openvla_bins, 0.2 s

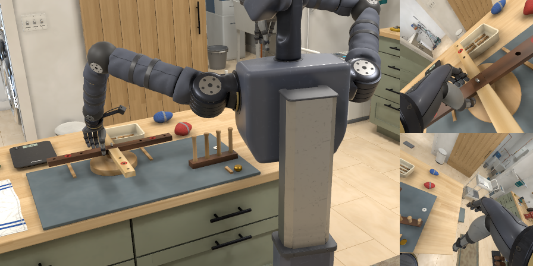R 223 -318 1835, 5 92 38, -16 -37 91, 96, tips 15 -12 123, 21 106 124, 4 106 125, -13 107 122, -28 104 102. L -369 60 1941, 9 91 40, 34 35 -87, 46, tips 15 -15 124, 21 -77 126, 4 -76 125, -12 -76 122, -28 -77 109. Base. Camera 1771, -5 -92 -38

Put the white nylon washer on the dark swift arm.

128 128 128 128 128 128 255 128 128 128 128 128 128 128 128 128 128 128 128 128 128 128 128 128 128 128 128 128 124 128 127 128 128 128 128 128 128 128 128 128 128 128 128 128 128 128 128
